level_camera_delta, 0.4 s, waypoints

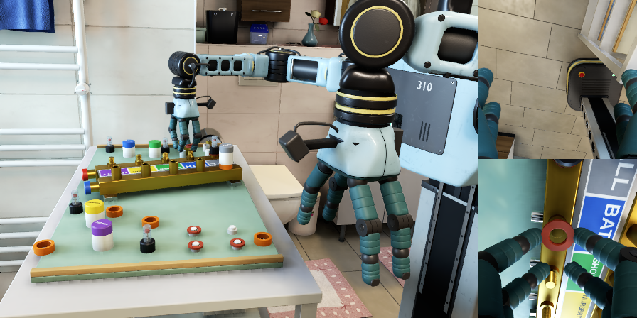R -138 332 1126, 0 100 0, 50 0 -87, 25, tips 19 -20 131, 19 21 131, -19 15 129, -19 -15 129. L 130 225 421, 0 100 0, -36 0 93, 112, tips 19 66 131, 19 -66 131, -19 -66 131, -19 66 131. Base. Camera 432, 1 31 95, 100 -4 0

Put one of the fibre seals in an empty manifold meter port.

R499510499500500500485t500504499i500495499m500500500r500500500 L500500500 B500500500
